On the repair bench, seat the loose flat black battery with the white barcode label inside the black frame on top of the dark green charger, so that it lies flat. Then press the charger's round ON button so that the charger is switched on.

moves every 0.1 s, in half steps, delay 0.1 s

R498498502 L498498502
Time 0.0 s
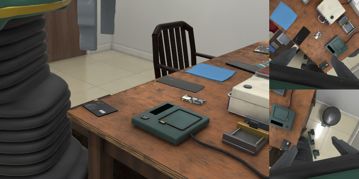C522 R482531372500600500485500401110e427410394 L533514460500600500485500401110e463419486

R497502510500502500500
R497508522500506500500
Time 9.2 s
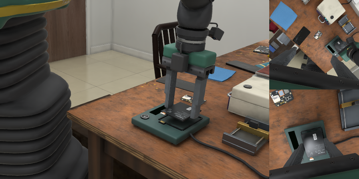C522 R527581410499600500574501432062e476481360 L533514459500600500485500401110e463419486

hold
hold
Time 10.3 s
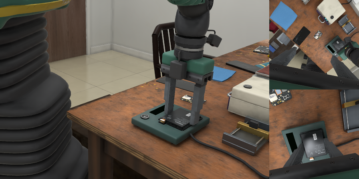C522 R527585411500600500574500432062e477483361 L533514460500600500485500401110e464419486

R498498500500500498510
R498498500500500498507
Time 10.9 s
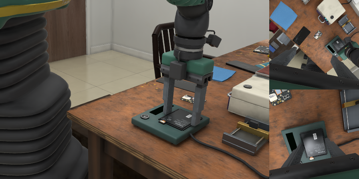C522 R527585411500600500574500433069e477483361 L533514460500600500485500401110e464419486

R494476501500500500460
R478468501500500500460
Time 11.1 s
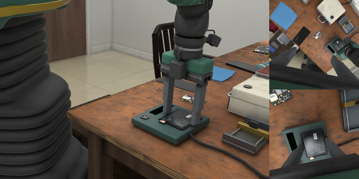C522 R527584411501600500574500433069e477482361 L533514460500600500485500401110e464419486

R458466500500500500460e483474477
R437474501500500500460e478478471
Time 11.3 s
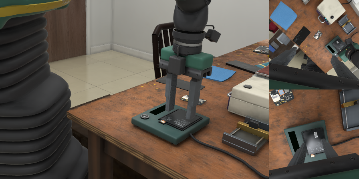C522 R526581411501600500574500433041e476480360 L533514460500600500485500401110e464419486

R427488502e478484471
R429498502
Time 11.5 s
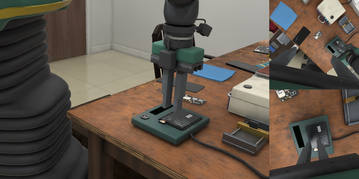C522 R519579411501600500574499433012e473477356 L533514460500600500485500401110e463419487

R435506503
R453512503
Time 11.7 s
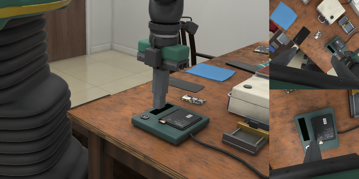C522 R512578411501600500574499433000e471475354 L533513460500600500485500401110e463419487

R473516502
R488510502
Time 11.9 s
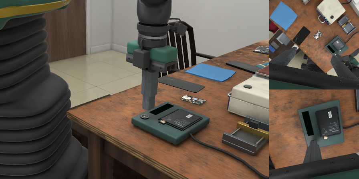C522 R507580411501600500574499433000e470474353 L533514460500600500485500401110e463419487

R496502501
hold
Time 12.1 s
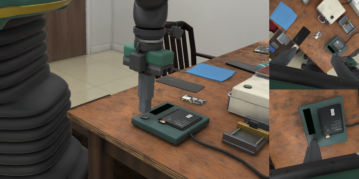C522 R505581412501600500574500432000e470475353 L533514460500600500485500401110e463419486

hold
R500504500
R500512500
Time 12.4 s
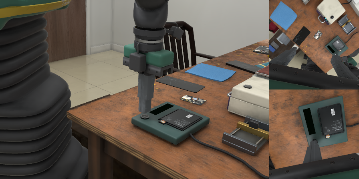C522 R505582412501600500574500432000e470475353 L533514460500600500485500401110e463419486

R500514500
R500512502e504516503
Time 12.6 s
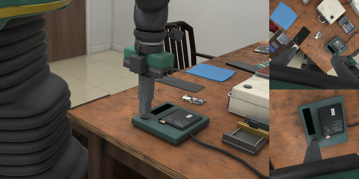C522 R505584411500600500574500433000e471476353 L533514460500600500485500401110e463419486

R498508502e500516498
R498506502
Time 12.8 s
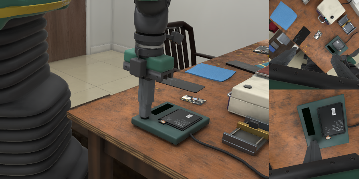C522 R505585411500600500574500433000e471478353 L533514460500600500485500401110e463419487

hold
hold
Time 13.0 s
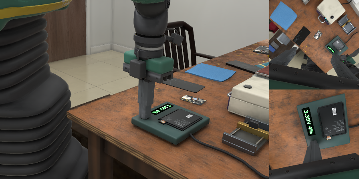C522 R505585411501600500574500433000e471478353 L533514460500600500485500401110e463419487

hold
R498488500
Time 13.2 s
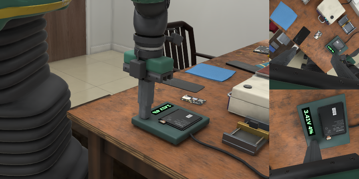C522 R505585411501600500574500433000e471478353 L532513460500600500485500401110e463419487

R498470500500500500540
R500444500500500500540
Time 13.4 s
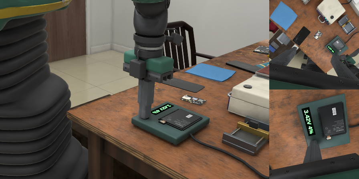C522 R505585411500600500574500433000e471478353 L533514460500600500485500401110e463419487

R498424502500500500540e487458494
R498416502500500500540e483458492
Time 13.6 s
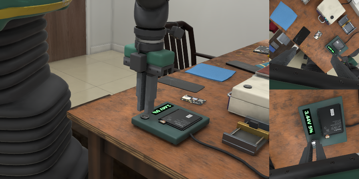C522 R506577411501600500574500433026e469471352 L533514459500600500485500401110e463419487

R498418502500500502540e483462492
R498436502500500502540
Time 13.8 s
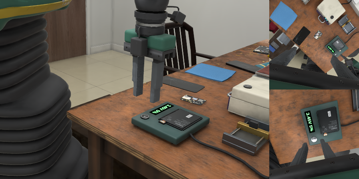C522 R506571411501600500574499433048e467469351 L533514460500600500485500401110e463419487

R498456502500500500540
R498476502500500500533
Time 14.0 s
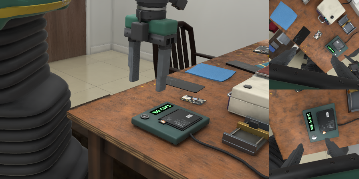C522 R506564411501600500574500433077e466465351 L533514460500600500485500401110e463419487

hold
hold
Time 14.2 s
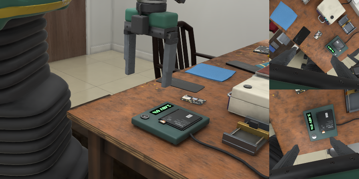C522 R505561411501600500574500433110e465463350 L533514460500600500485500401110e463419486

hold
hold
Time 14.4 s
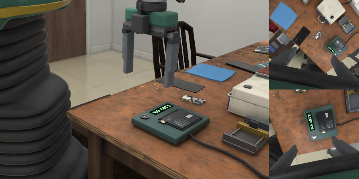C522 R505561411501600500574500433110e465464350 L533514460500600500485500401110e463419486

hold
hold
